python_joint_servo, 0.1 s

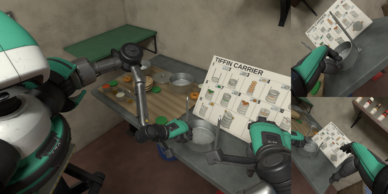R joints 84 7 -37 48 88 -75 -50, 651 38 278, 8 38 -92, 20 90 39, 96, tips 15 -12 123, 21 106 124, 4 106 125, -13 107 122, -28 104 102. L joints 99 48 -121 122 23 -99 125, 498 246 57, 30 27 -91, -70 -58 -41, 0, tips 15 -41 123, 23 -53 126, 6 -54 125, -10 -43 55, -22 -42 51. Torso joints 235. Base. Camera 483 -313 706, -19 78 -60, 98 16 -10
right.servo_j([1.463, 0.121, -0.648, 0.841, 1.538, -1.309, -0.874])
right.gripper.move(0.096)
right.move_thumb(0.015, -0.012, 0.123)
right.move_index(0.021, 0.106, 0.124)
right.move_middle(0.004, 0.106, 0.125)
right.move_ring(-0.013, 0.107, 0.122)
right.move_little(-0.028, 0.104, 0.102)
left.servo_j([1.732, 0.837, -2.114, 2.125, 0.393, -1.730, 2.185])
left.gripper.move(0.000)
left.move_thumb(0.015, -0.041, 0.123)
left.move_index(0.023, -0.053, 0.126)
left.move_middle(0.006, -0.054, 0.125)
left.move_ring(-0.010, -0.043, 0.055)
left.move_little(-0.022, -0.042, 0.051)
torso.move(0.235)
base.move(0.000, 0.000, 0.000)

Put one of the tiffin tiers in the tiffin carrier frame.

right.servo_j([1.462, 0.122, -0.648, 0.843, 1.538, -1.309, -0.873])
left.servo_j([1.722, 0.831, -2.117, 2.120, 0.385, -1.734, 2.190])
left.move_thumb(0.020, -0.075, 0.104)
left.move_index(0.019, -0.033, 0.115)
left.move_middle(0.005, -0.033, 0.111)
left.move_ring(-0.011, -0.044, 0.055)
base.move(0.000, 0.000, -0.001)
